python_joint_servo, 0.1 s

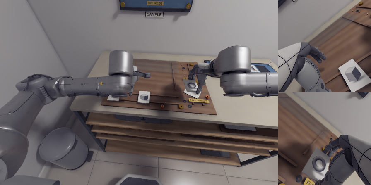R joints 79 75 -88 136 45 -66 87, 579 -213 104, 0 0 -100, 100 9 0, 76, tips 11 5 134, 26 97 135, 7 97 135, -11 47 60. L joints 57 42 -59 134 36 -104 86, 557 83 84, 0 0 -100, -100 1 0, 89, tips 10 1 134, 26 -104 135, 7 -104 135, -11 -43 71. Torso joints 598. Base. Camera 133 7 514, 66 7 -75, 11 -99 0
right.servo_j([1.380, 1.307, -1.533, 2.376, 0.784, -1.148, 1.524])
right.gripper.move(0.076)
right.move_thumb(0.011, 0.005, 0.134)
right.move_index(0.026, 0.097, 0.135)
right.move_middle(0.007, 0.097, 0.135)
right.move_ring(-0.011, 0.047, 0.060)
left.servo_j([0.990, 0.732, -1.030, 2.336, 0.627, -1.823, 1.505])
left.gripper.move(0.089)
left.move_thumb(0.010, 0.001, 0.134)
left.move_index(0.026, -0.104, 0.135)
left.move_middle(0.007, -0.104, 0.135)
left.move_ring(-0.011, -0.043, 0.071)
torso.move(0.598)
base.move(0.000, 0.000, 0.000)

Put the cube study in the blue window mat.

right.servo_j([1.370, 1.349, -1.533, 2.367, 0.794, -1.104, 1.481])
right.gripper.move(0.061)
right.move_thumb(0.011, 0.016, 0.135)
right.move_index(0.025, 0.092, 0.136)
right.move_middle(0.006, 0.091, 0.134)
right.move_ring(-0.011, 0.046, 0.060)
left.servo_j([1.043, 0.656, -1.138, 2.319, 0.601, -1.846, 1.610])
left.gripper.move(0.090)
left.move_ring(-0.011, -0.044, 0.071)
torso.move(0.599)
